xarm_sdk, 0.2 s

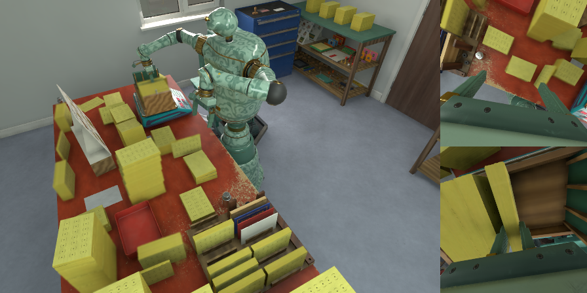R 320 -524 244, -1 11 -99, -23 -97 -11, 24. L 408 246 412, 24 0 -97, 1 -100 0, 110. Base. Camera 911 1108 1156, -42 -60 -68, -80 60 -4
right.set_servo_cartesian([319.6, -524.2, 244.0, -173.8, 2.0, -12.9])
right.set_gripper_position(188)
left.set_servo_cartesian([407.6, 245.8, 412.3, 179.9, -14.1, 0.8])
left.set_gripper_position(850)
base.move(0.0, 0.0, 0.0)

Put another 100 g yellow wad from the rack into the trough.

right.set_servo_cartesian([318.9, -523.8, 243.3, -173.6, 2.0, -13.0])
right.set_gripper_position(304)
left.set_servo_cartesian([407.3, 245.8, 412.4, 179.8, -14.1, 0.8])
